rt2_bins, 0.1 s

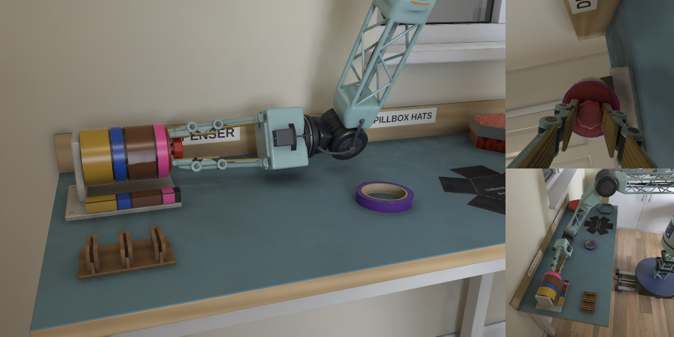R 916 530 82, 0 100 0, -33 0 -94, 38. Camera 52 663 350, 90 -28 -34, -30 -95 0

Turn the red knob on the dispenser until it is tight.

0 128 128 128 129 128 128 165
